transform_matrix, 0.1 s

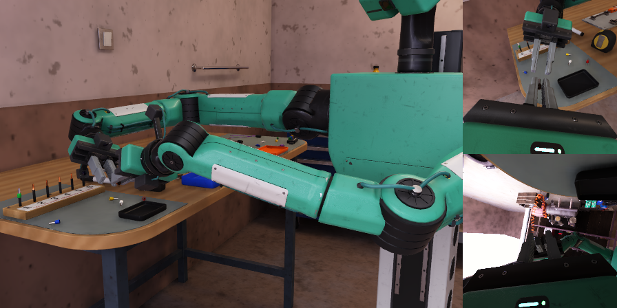R 531 -488 947, 36 84 -41, -91 22 -35, 22. L 540 -433 957, -6 -91 -41, -91 22 -34, 9. Camera 1104 266 1179, -79 -59 -19, -60 80 0
right matrix: 0.198 -0.912 0.360 0.531 -0.498 0.223 0.838 -0.488 -0.844 -0.345 -0.410 0.947; gripper: 0.022
left matrix: -0.400 -0.914 -0.061 0.540 -0.357 0.217 -0.908 -0.433 0.844 -0.342 -0.414 0.957; gripper: 0.009

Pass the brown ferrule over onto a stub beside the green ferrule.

right matrix: 0.198 -0.912 0.360 0.531 -0.498 0.223 0.838 -0.486 -0.844 -0.345 -0.410 0.947
left matrix: -0.400 -0.914 -0.061 0.540 -0.358 0.217 -0.908 -0.434 0.844 -0.342 -0.414 0.957; gripper: 0.006
